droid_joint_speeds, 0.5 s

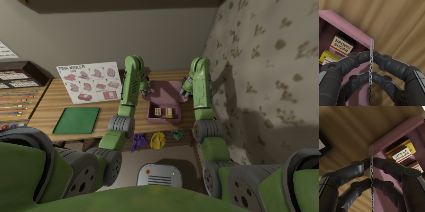R joints -4 10 55 49 132 141 -14, 592 -132 182, 8 12 -99, -83 56 0, 0, tips 18 -6 146, 18 6 145, -18 6 146, -18 -6 145. L joints -4 14 44 62 126 149 -17, 589 133 181, 9 -11 -99, 81 59 0, 0, tips 18 5 146, 18 -7 146, -18 -8 146, -18 4 146. Torso joints 753. Base. Camera 104 5 786, 54 4 -84, 7 -100 0

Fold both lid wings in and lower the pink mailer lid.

[-0.14, -0.15, -0.11, 0.42, -0.20, 0.04, 1.18, 1.00, 0.000, 0.000, 0.000, 0.000, 0.000, 0.000, 0.000, 0.000, 0.000, 0.000, 0.000, 0.000, -0.14, -0.10, -0.16, 0.40, -0.21, 0.03, 1.17, 1.00, 0.000, 0.000, 0.000, 0.000, 0.000, 0.000, 0.000, 0.000, 0.000, 0.000, 0.000, 0.000, 0.000, 0.000, 0.000, 0.000]
